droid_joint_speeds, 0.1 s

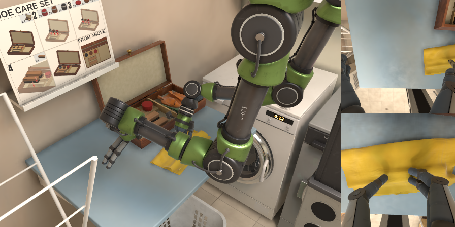R joints -21 6 78 40 -75 94, 468 1 913, 4 1 -100, 15 -99 0, 43, tips 0 -31 146, 12 29 146, -12 29 147. L joints 16 2 102 41 -106 78, 492 258 1030, 17 1 -99, -7 -100 -2, 126, tips 0 103 127, 12 -101 129, -12 -101 130. Torso joints 839. Base. Camera -179 808 1815, 53 -61 -59, -75 -66 -1

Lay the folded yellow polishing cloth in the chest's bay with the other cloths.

[0.00, 0.00, 0.00, 0.00, 0.00, 0.00, 0.66, 0.000, 0.000, 0.000, 0.000, 0.000, 0.000, 0.000, 0.000, 0.000, 0.00, 0.00, 0.00, 0.00, 0.00, 0.00, 0.00, 0.000, 0.000, 0.000, 0.000, 0.000, 0.000, 0.000, 0.000, 0.000, 0.000, 0.000, 0.000, 0.00]
